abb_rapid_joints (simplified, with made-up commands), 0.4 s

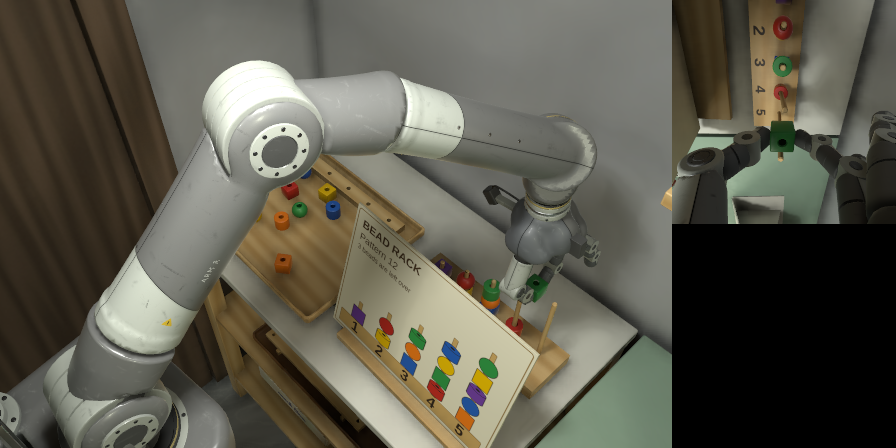R joints 12 35 -15 87 -11 65 -39, 631 -257 198, 4 -8 -100, 99 -12 5, 23, tips 0 -26 175, 30 106 172, 0 20 178, -30 95 176. Torso joints 721. Base. Camera -20 -485 1116, 45 46 -77, 67 -74 -5
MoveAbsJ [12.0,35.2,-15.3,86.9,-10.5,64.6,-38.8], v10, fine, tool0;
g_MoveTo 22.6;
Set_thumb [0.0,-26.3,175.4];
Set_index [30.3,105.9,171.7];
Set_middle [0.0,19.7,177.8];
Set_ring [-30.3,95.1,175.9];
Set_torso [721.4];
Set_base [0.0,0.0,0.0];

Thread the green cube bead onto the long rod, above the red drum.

MoveAbsJ [10.3,35.7,-15.1,87.6,-10.2,63.3,-36.5], v60, fine, tool0;
g_MoveTo 7.7;
Set_thumb [0.0,-17.1,172.3];
Set_index [30.3,108.0,170.4];
Set_middle [0.0,5.7,172.1];
Set_ring [-30.3,94.9,176.0];
Set_base [0.1,0.0,0.0];
